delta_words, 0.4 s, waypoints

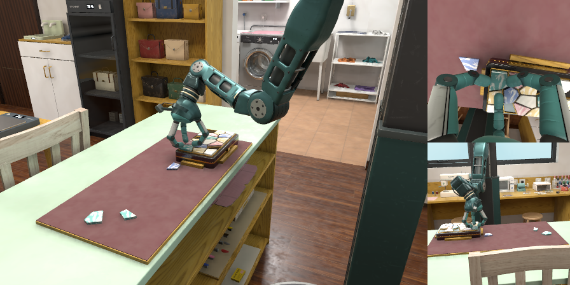R -89 441 997, -1 100 0, 72 0 70, 31, tips 0 -24 136, 20 11 136, -22 13 136. Base. Camera 506, 0 40 92, 100 0 0

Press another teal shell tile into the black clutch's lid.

R right 1 down 3 close 13t500507501i494497501m507497500 B500500500
